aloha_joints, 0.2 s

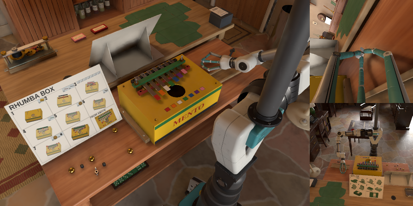R joints 75 91 -113 95 -90 -16 -4, 581 -516 788, 89 6 -45, -45 -3 -89, 10, tips 0 -6 199, 13 7 199, -12 7 199. Torso joints 293. Base. Camera -113 493 1759, 49 -43 -76, -66 -75 0
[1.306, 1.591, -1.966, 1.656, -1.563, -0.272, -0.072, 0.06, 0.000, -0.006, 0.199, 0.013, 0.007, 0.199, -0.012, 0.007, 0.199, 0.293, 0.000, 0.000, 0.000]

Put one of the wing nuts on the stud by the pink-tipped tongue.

[1.305, 1.588, -1.966, 1.656, -1.552, -0.273, -0.082, 0.00, 0.000, 0.005, 0.195, -0.003, -0.001, 0.193, 0.002, -0.002, 0.193, 0.293, 0.000, 0.000, 0.000]
